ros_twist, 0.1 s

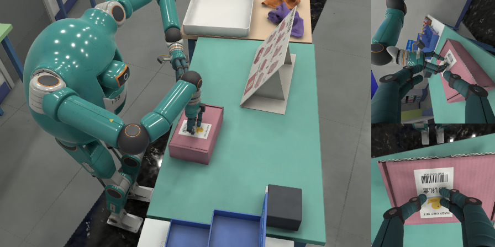R 448 -23 94, 0 0 -100, 2 100 0, 25, tips 0 -21 146, 12 20 147, -12 20 147. L 369 101 190, 41 -86 -30, -28 19 -94, 39, tips 0 29 146, 12 -28 147, -12 -28 146. Base. Camera 742 -883 1139, -24 62 -75, 96 29 -6

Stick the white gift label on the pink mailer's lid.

right_twist: {linear: {x: 0.000, y: 0.000, z: 0.000}, angular: {x: 0.00, y: 0.00, z: 0.00}}
right_gripper: {position: 0.025}
right_thumb: {thumb_x: 0.000, thumb_y: 0.000, thumb_z: 0.000}
right_index: {index_x: 0.000, index_y: 0.000, index_z: 0.000}
right_middle: {middle_x: 0.000, middle_y: 0.000, middle_z: 0.000}
left_twist: {linear: {x: 0.000, y: 0.000, z: 0.000}, angular: {x: 0.00, y: 0.00, z: 0.00}}
left_gripper: {position: 0.040}
left_thumb: {thumb_x: 0.000, thumb_y: 0.000, thumb_z: 0.000}
left_index: {index_x: 0.000, index_y: 0.000, index_z: 0.000}
left_middle: {middle_x: 0.000, middle_y: 0.000, middle_z: 0.000}
cmd_vel: {linear: {x: 0.000, y: 0.000}, angular: {z: 0.00}}
